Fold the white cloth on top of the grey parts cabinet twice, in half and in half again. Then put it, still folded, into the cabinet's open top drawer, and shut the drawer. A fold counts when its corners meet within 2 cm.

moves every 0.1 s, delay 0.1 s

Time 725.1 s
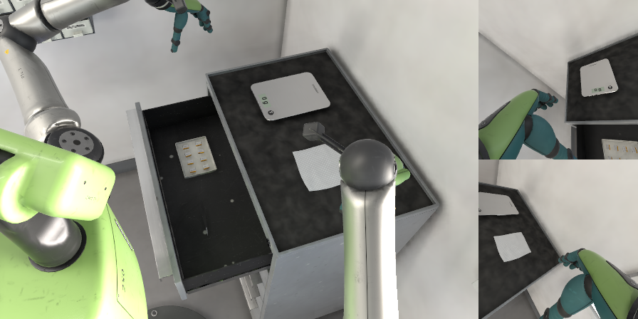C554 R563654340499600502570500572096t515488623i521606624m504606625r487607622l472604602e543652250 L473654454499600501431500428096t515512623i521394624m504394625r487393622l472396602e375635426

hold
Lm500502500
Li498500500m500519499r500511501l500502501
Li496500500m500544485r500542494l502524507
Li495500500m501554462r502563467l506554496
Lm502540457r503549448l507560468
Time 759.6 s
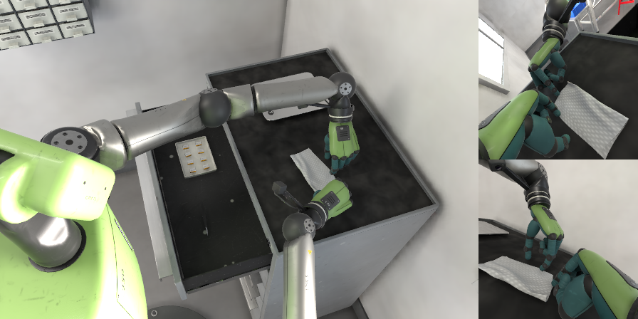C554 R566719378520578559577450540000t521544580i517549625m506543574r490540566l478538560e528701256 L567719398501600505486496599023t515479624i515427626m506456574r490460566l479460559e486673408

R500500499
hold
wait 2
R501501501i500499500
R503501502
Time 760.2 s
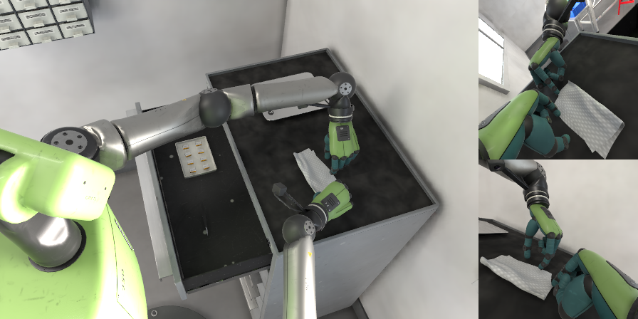C554 R566719377520578559577450540000t521544580i517548625m506543574r490540566l478538560e528702255 L567719398501600505486496599023t515479624i515427626m506456574r490460566l479460559e486673408

R505500504i500499500
R506500505
R506500504
R505500503
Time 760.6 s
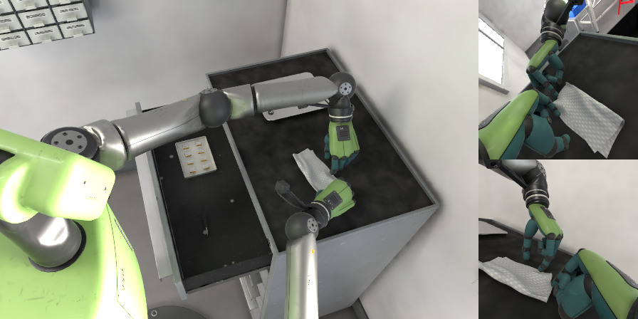C554 R568719379520578559577450540000t521544580i517546624m506543574r490540566l478538560e528701256 L567719398501600505486495599023t515479624i515427626m506456574r490460566l479460559e486673408

R503500502
Ri499502501
Li499500499
hold
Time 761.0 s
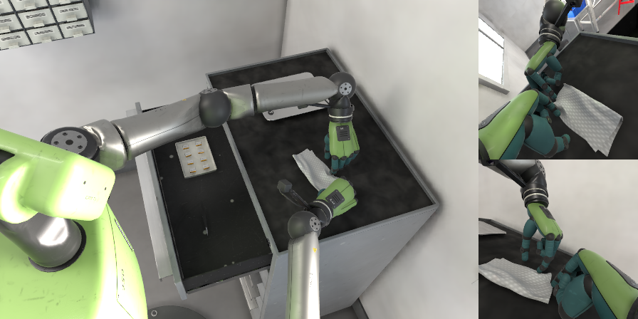C554 R569719380520578559577450540000t521544580i517547624m506543574r490540566l478538560e528701257 L567719398501600505486495599023t515479624i515427625m506456574r490460566l479460559e486673408

R500501501500499500500
R501501501500493500500i500501500 L501497500i500499500
R502500500500487500500 L500492500
R503500499500484500500 L496487497i500500501
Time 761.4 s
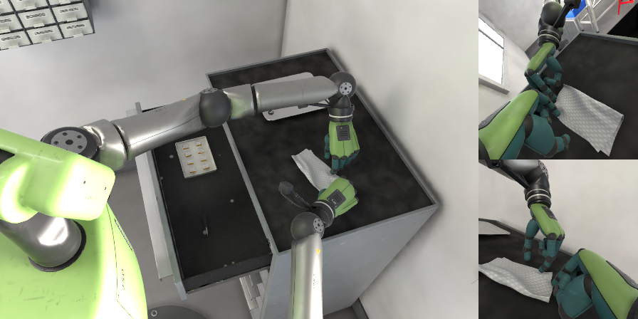C554 R569719380516578560574450545000t521544580i517548624m506543574r490540566l478538560e529699257 L567718398500600505486495599023t515479624i515427625m506456574r490460566l479460559e487672408

R502500500500483500500i500498500 L490485494
R502500500500484500500i500497499 L483488489
R502501500500484500500 L478493484
R501501500500484501500i499500500 L476497482e477509518
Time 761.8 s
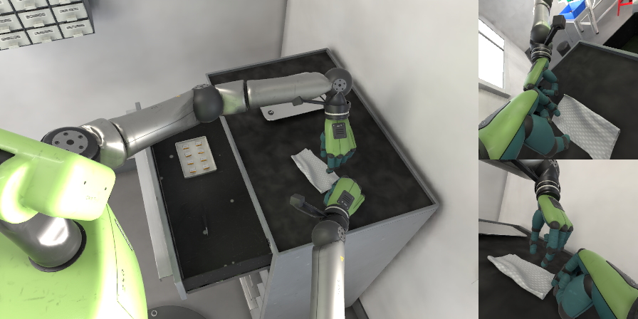C554 R569719381501578563560450562000t521544580i517547624m506543574r490540566l478538560e535688253 L562712394501600505486495599023t515479624i515426626m506456574r490460566l479460559e482673413

R502501500500484501500i500499500 L477499481
R502501500500484500500i500499500 L482502484
R503501499499485500500i500500499 L489502489
R503500499499491500500 L495501494
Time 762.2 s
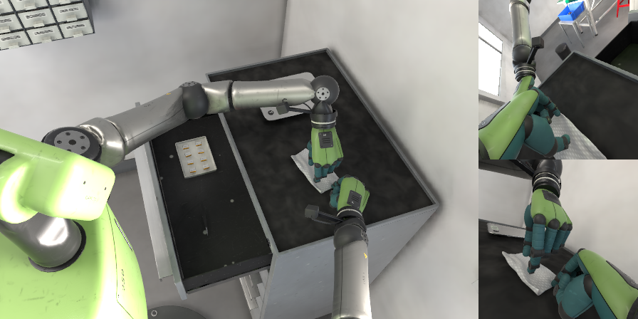C554 R570719381486578561544449574000t521544580i517548624m506543574r490540566l478538560e542666258 L553712387501600505486495599023t515479624i515426626m506456574r490460566l479460559e473677419

L498500498
hold
R499501500
hold
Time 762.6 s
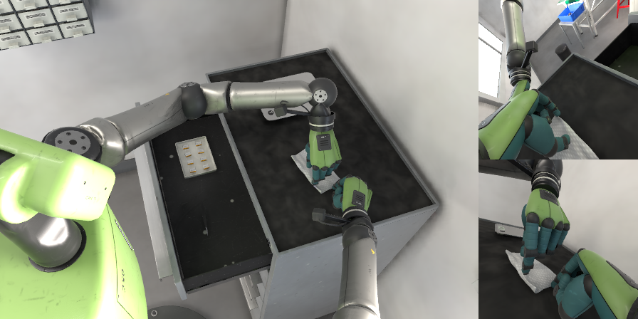C554 R570719381483578560540450577000t521544580i518546624m506543574r490540566l478538560e542659262 L552712385501600505486495599023t515479624i515426626m506456574r490460566l479460559e472678420

hold
Ri499503501
R499501500
Ri499503501
Ri499503501
hold
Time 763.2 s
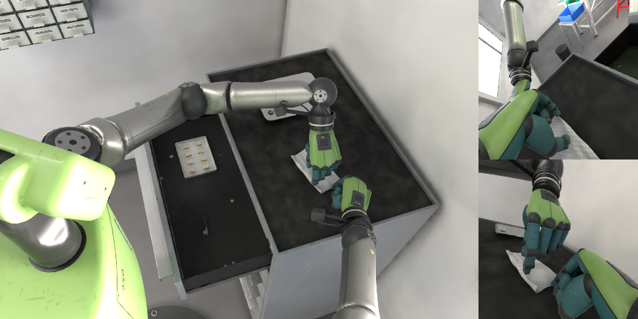C554 R570719380483578560540450577000t521544580i517548624m506543574r490540566l478538560e542659262 L552712386500600505486495599023t515479624i515426626m506456574r490460566l479460559e472678420

hold
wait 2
L508502498
R500502501 L514504496
R501502500i500499500 L512505497
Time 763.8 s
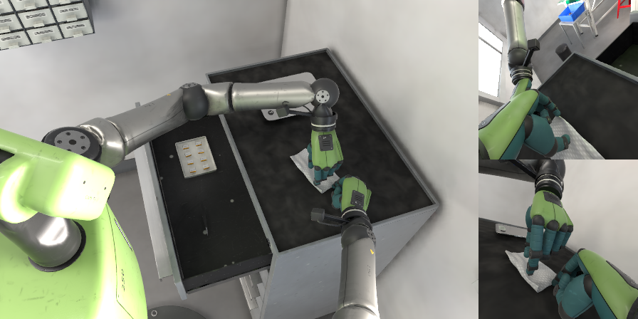C554 R570720381483578560540450577000t521544580i517550625m506543574r490540566l478538560e542659262 L555713385500600505486495599023t515479624i515426626m506456574r490460566l479460559e473678419

L506506500
R502501501i500498499 L502506500
R503501502 L501505500
R504501502i500498499 L502503502
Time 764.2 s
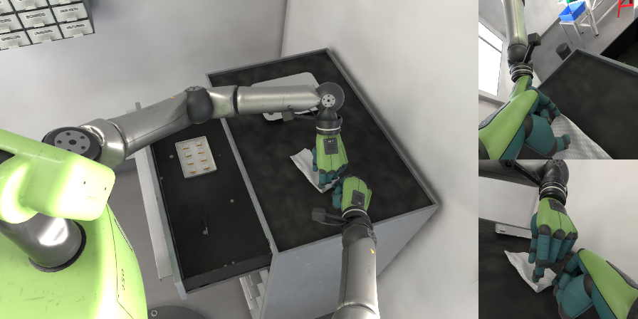C554 R570719381483578560540450577000t521544580i517549625m506543574r490540566l478538560e542659263 L557715384500600505486495599023t515479624i515426626m506456574r490460566l479460559e476679416

R504502503i500499500 L502503502
R504502503i500498500 L502503502
R504502502 L502503502
R504502502i500501500 L502503502
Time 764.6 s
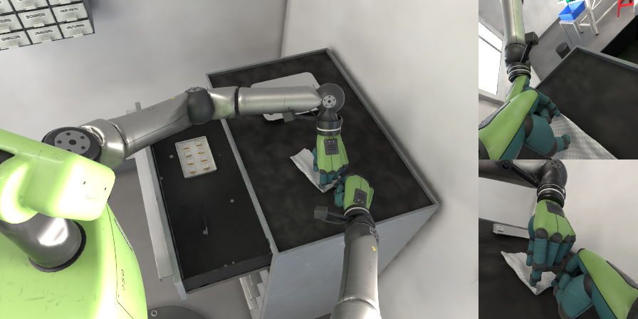C554 R572719382483578560540450577000t521544580i517546624m506543574r490540566l478538560e541659265 L558717385500600505486495599023t515479624i515426626m506456574r490460566l479460559e476679416

R504502502i500501500 L502504502
R503502502i500502501 L502504501
R503502501i499503501 L502504501
Ri499502501 L501503501
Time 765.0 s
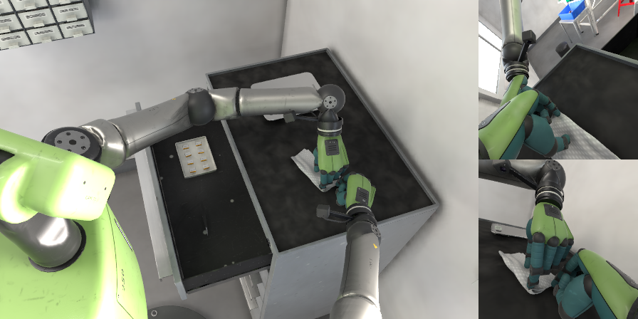C554 R573719383483578560540450577000t521544580i517548624m506543574r490540566l478538560e541658267 L558718386500600505486495599023t515479624i515427626m506456574r490460566l479460559e477679415

Ri500500499
hold
Li501501500
Ri499502501 L500501500
Ri500501500 L500498500
Ri499502501 L500493500
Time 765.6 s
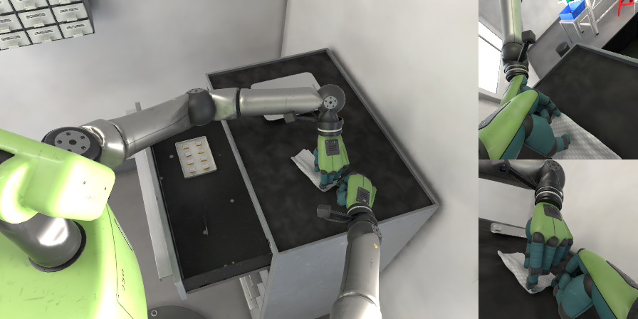C554 R573720383483578560540450577000t521544580i517547624m506543574r490540566l478538560e541658267 L559718386501600505486496599023t515479624i515427626m506456574r490460566l479460559e477679415

Ri499503501 L499487503
L498483505
L498488504i499500500
R500501501
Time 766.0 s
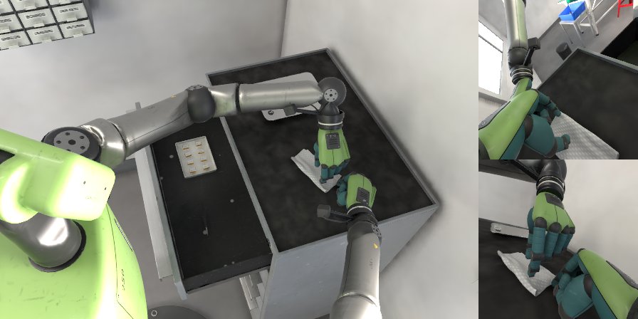C554 R573720383483578560540450577000t521544580i517549625m506543574r490540566l478538560e541658267 L558713387501600505486495599023t515480624i516427626m506456574r490460566l479460559e477677416

hold
hold
Ri500499500 L499498504499493502500t500502500i500498500
L498496507498485503500t500508500i500492500
L497495509498483503500t500513500i500487500
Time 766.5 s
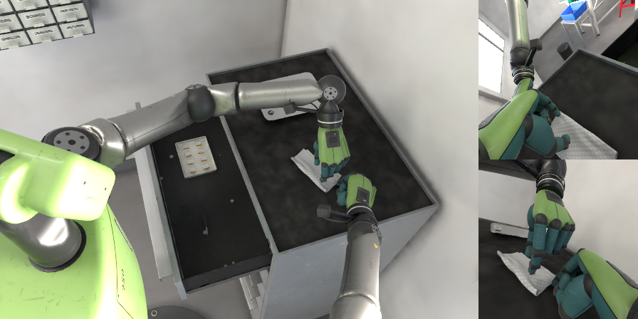C554 R573720383483578560540450577000t521544580i517549625m506543574r490540566l478538560e541658267 L558712388499600504482496598023t515480624i515427626m506456574r490460566l479460559e476677417

L497495509498483504500t500514500i500486500e488498511
L498494509498483504500
Ri500498499 L498494510498483503500
L497495509497483503500
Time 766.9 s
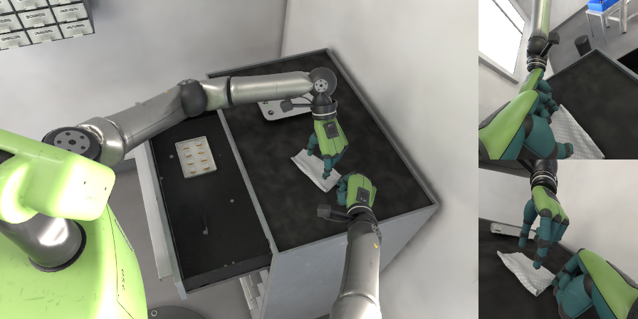C554 R573720383483578560540450577000t521544580i517549625m506543574r490540566l478538560e541658267 L557709392493600500457497590046t515494624i515411626m506456574r490460566l479460559e471676421

L497496509497483503500
Ri500501500 L498496508498483503500
L498496507498483504500
Ri500502501 L498497506498484504500
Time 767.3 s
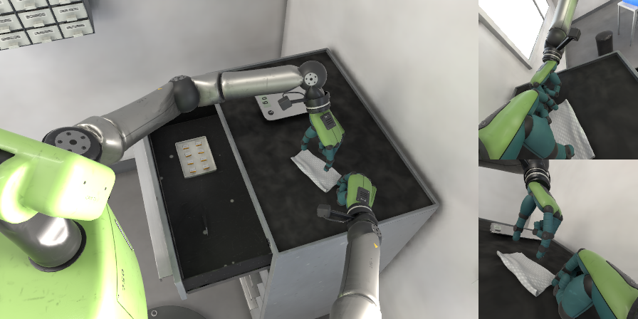C554 R574720383483578560540450577000t521544580i517549625m506543574r490540566l478538560e541658267 L556707396489599494435497576048t515496624i515410626m506456574r490460566l479460559e466677424

Ri500496499 L499498505498484503500
L499498505497483503500
L499498504497483503500
Ri501496498 L500498502497483502500e489498507
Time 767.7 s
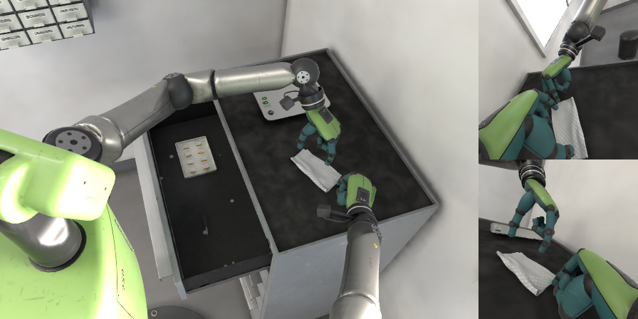C554 R573720383483578560540450577000t521544580i517550625m506543574r490540566l478538560e541658267 L555706398486598487418496557048t515496624i515410626m506456574r490460566l479460559e462677427

Ri501495498 L500499502496483501500
Ri500497499 L500500501496483500500
Ri500500499 L501500500496483500500
Ri500498499 L502500499495483500500
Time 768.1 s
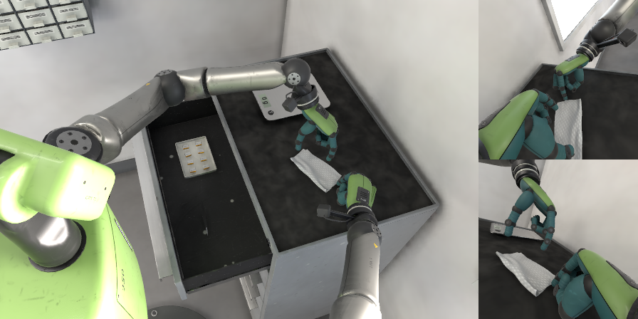C554 R573719383483578560540450577000t521544580i517548624m506543574r490540566l478538560e541658267 L555706399489597478406497534048t515496624i515410626m506456574r490460566l479460559e456677430

Ri501495498 L501501499495483501500
Ri501493498 L501502499496483501500
Ri501492497 L502502498496484500500
Ri501494497 L501502497496484500500
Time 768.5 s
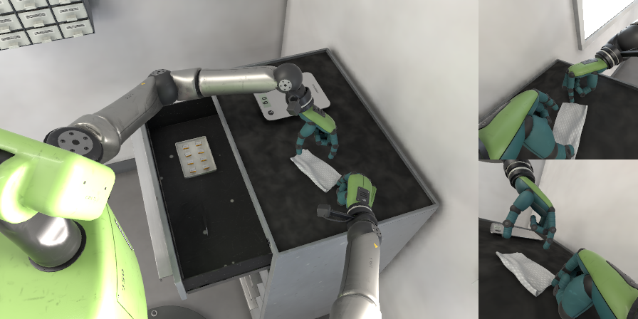C554 R573719383483578560540450577000t521544580i517548624m506543574r490540566l478538560e541658267 L556706399495595469400497509048t515496624i515410626m506456574r490460566l479460559e452678431

Ri501493497 L501502496496483501500
L502503496496483501500
L502503497496483500500
Ri501492497 L502503497496483500500e496500501
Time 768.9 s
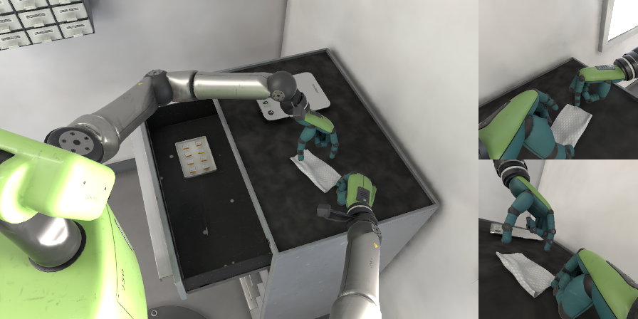C554 R574719383483578560540450576000t521544580i518545623m506543574r490540566l478538560e541658267 L557707397503593463401496484048t515496624i515410626m506456574r490460566l479460559e449679432

Ri502492496 L503503496496483501500
L504503493496483501500
L505505491497483500500
L508509488499483500500
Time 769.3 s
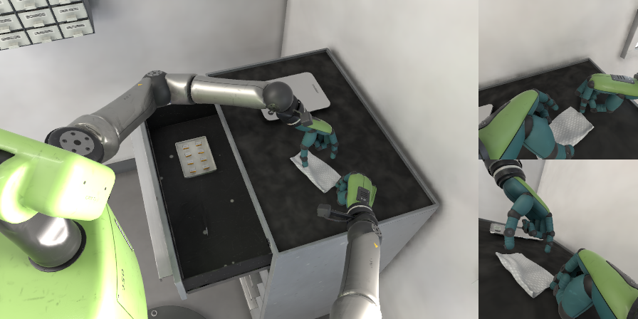C554 R574719383483578560540450576000t521544580i520540621m506543574r490540566l478538560e541658267 L559708395512591459409494459048t515496624i515410626m506456574r490460566l479460559e449680432

L510512485500482501500
Ri499497499 L511513484500483500500
L509511486500485500500
L506507490500491500500
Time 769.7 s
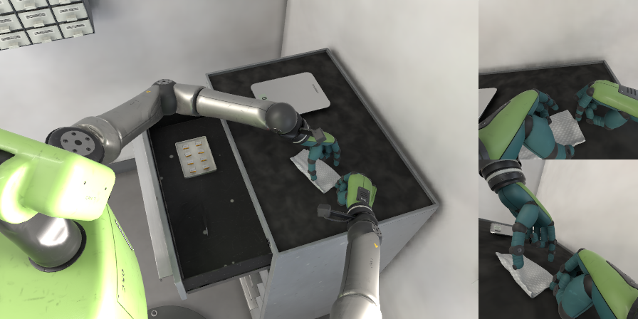C554 R573719383483578560540450577000t521544580i520540621m506543574r490540566l478538560e541658267 L563712390523590463423493437048t515496624i515410626m506456574r490460566l479460559e455685428

hold
hold
hold
R501499498 L500505498501500499500
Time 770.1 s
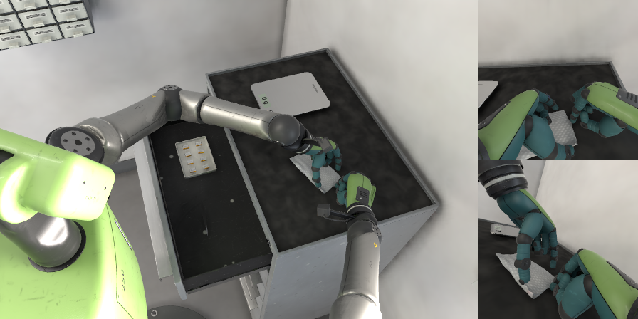C554 R573719383483578560540450577000t521544580i519539621m506543574r490540566l478538560e541658267 L565714388526590465428493431048t515496624i515410626m506456574r490460566l479460559e458686425

R500495497i499498499 L500510497
R497493496504502498500i499499499 L500510497
R495493496506505497500i499502501 L500508499
R497497496504504498500i499504502 L500505499
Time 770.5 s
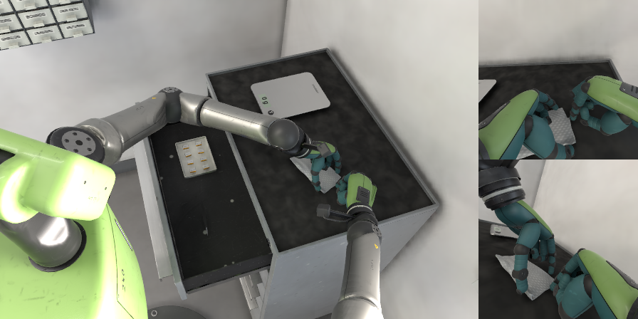C554 R573717382485577562540448575000t521544580i519539621m506543574r490540566l478538560e541659264 L565717387526590466428494431048t515496624i515410626m506456574r490460566l479460559e457688425

R498499499i499505502 L500503499
R498500501501500500500i499504502 L500502500
Ri500502501
L500501500500500500500
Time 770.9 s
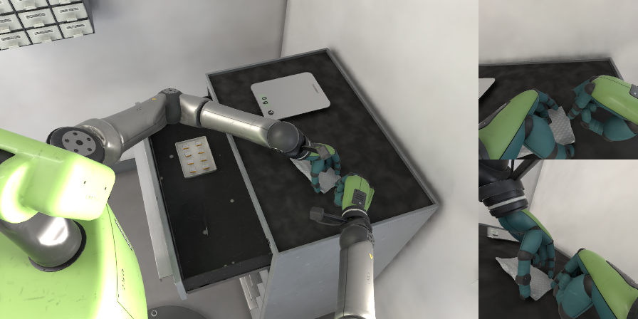C554 R572717381488575565542444572000t521544580i518545623m506543574r490540566l478538560e542666258 L565718387527590466428495430048t515496624i515410626m506456574r490460566l479460559e457689425

Ri500502501
hold
Li500500499
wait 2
R501499500
hold
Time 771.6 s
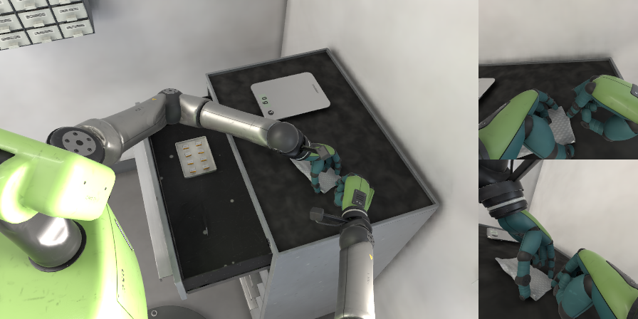C554 R572717381488575565542444571000t521544580i518547624m506543574r490540566l478538560e542666258 L565719387527590466428495430048t515496624i515410625m506456574r490460566l479460559e457689425

R500500500 Li500501501
hold
R499502501
R499506503 L500502500
R499508503
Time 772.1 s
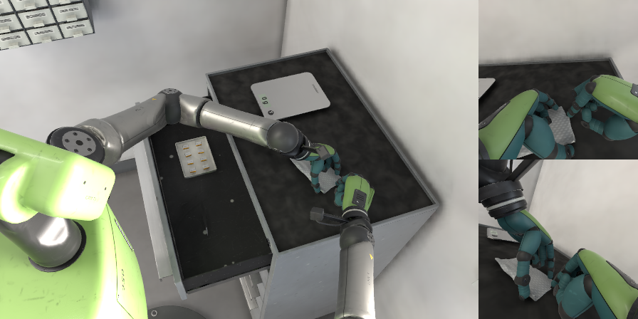C554 R572717381488575565542444571000t521544580i518547624m506543574r490540566l478538560e542666258 L565719387527590466428495430048t515496624i515410626m506456574r490460566l479460559e457689425

R499507502 L500502500499500501500
R500506500
R500504500
R501503500
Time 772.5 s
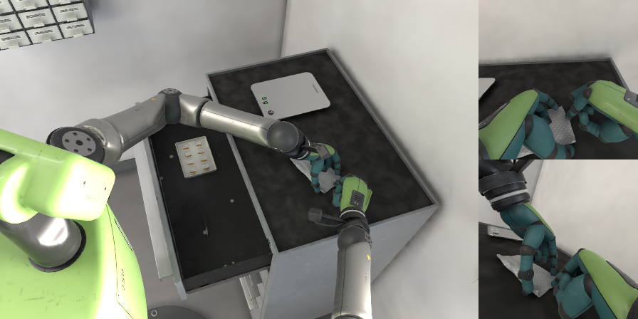C554 R571719382488575566542444571000t521544580i518547624m506543574r490540566l478538560e541668260 L565719387527590466428495430048t515496624i515410626m506456574r490460566l479460559e457689425

R501503501i499501500
R501503502 Li499500500
R502502502
R502503502
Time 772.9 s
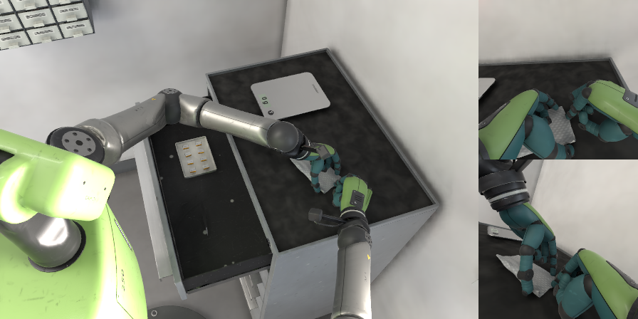C554 R572719383488574566542444571000t521544580i517546624m506543574r490540566l478538560e541668260 L565719387527590466428495430048t515496624i515410626m506456574r490460566l479460559e457689425

hold
Ri499503501
hold
Ri499504501 Li499501499
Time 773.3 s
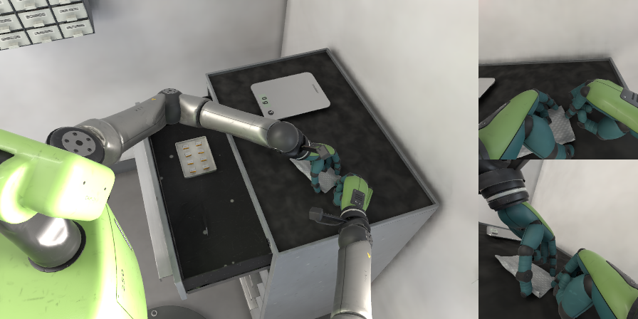C554 R572719383488574566542444571000t521544580i517546624m506543574r490540566l478538560e541668261 L565718387527590466428495430048t515496624i515410626m506456574r490460566l479460559e457689425

hold
hold
R502502502i499503501 L501502500t500498500i500504500
R504502503i499504501 L502502501t500493500i500509501m500500499r500500499l500500499e502496501
Ri499503501 Lt501488500i501513501m500500497r500500497l500500497e502496501
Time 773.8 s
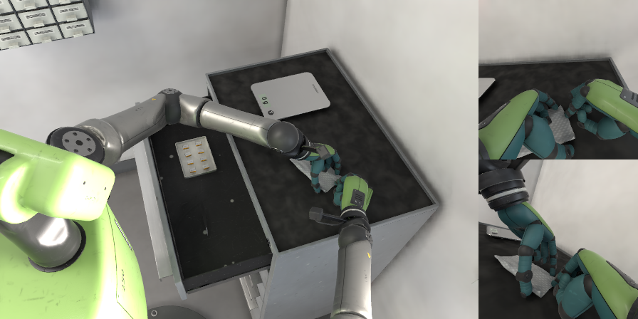C554 R572719383488575566542444571000t521544580i517548624m506543574r490540566l478538560e541668261 L565719387527590466428494430047t515496624i515411625m506456574r490460566l479460559e457689424

R501502501 Lt500499500i500501500m500500501r500501500l500501501
L500502500i500497500m500500501r500500501l500500501
Ri499500500 Li499494500l500500502
Ri500499499 Li499494500
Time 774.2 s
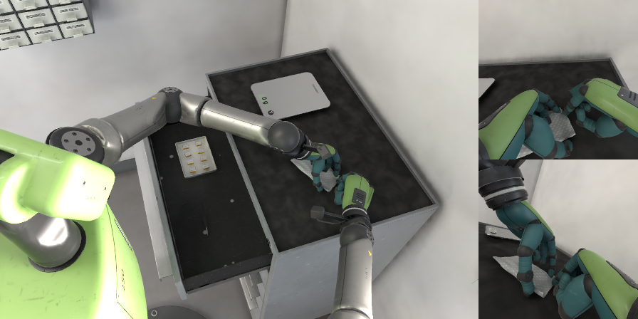C554 R573719384488575566542444571000t521544580i517551625m506543574r490540566l478538560e541667263 L565719387527590465428494430039t515491624i516417625m506456574r490460565l479461559e457688425

Ri500498499 Lt500501500
Li499495500
Ri501495499
Lt500498500i499501500
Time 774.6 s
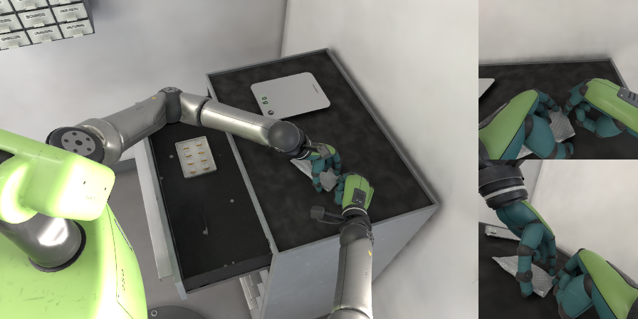C554 R573720384488575566542444571000t521544580i517551625m506543574r490540566l478538560e541667263 L565719387527590465428494431043t515493624i515414625m506456574r490460566l478461560e457688425

R502501502 L501502502t500495500i500505500l501500499
R503502503i500496499 L502502502t500491500i500510500m500500497r500500497l501500497
R502502502 Lt500490500i500511500
Lt500502500i499500500m500500501r500500501l500500501
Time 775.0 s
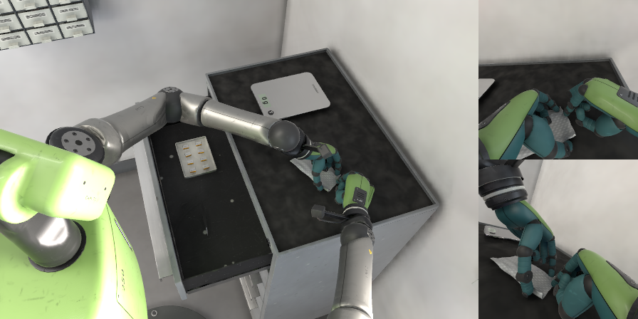C554 R574719385488575566542444571000t521544580i517547624m506543574r490540566l478538560e540667264 L566719387527590465428494430037t515488624i515416626m506456573r490460565l479461558e457688425

L500502500i499495500r500500502l500500502
Li499493500r500500502
Ri500501500 Li499494500l500500501
Li500494499
